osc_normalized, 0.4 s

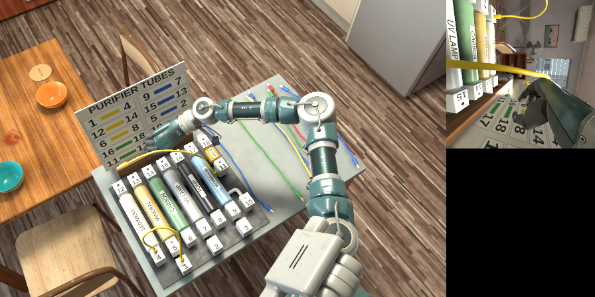R 658 -265 988, 77 11 -62, -3 99 14, 13, tips 15 27 124, 15 67 125, 6 43 75, -10 40 66, -22 39 60. Base. Camera 132 190 2092, 25 -43 -87, -87 -49 -1

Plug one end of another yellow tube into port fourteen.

[0.001, 0.002, 0.003, 0.000, 0.000, 0.000, 0.74, 0.000, 0.000, 0.000, -0.002, -0.008, 0.000, 0.000, 0.000, 0.000, 0.000, 0.000, 0.000, 0.000, 0.000, 0.000, 0.000, 0.000, 0.000]
